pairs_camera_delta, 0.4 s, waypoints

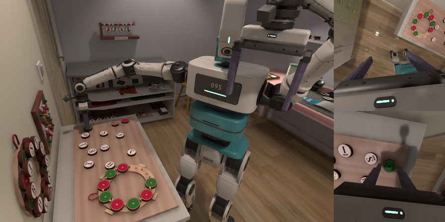R -499 84 1222, -4 87 49, -39 -47 79, 60. L 230 -37 504, -4 87 49, -82 -31 48, 128. Base. Camera 745, 4 -87 -49

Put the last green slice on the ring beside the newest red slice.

R: position x=-1 y=+18 z=+11 rotation rx=+0.1 ry=+0.0 rz=-0.1 | L: position x=+0 y=+0 z=+0 | base forward=+0 left=+0 turn_left=+0.0
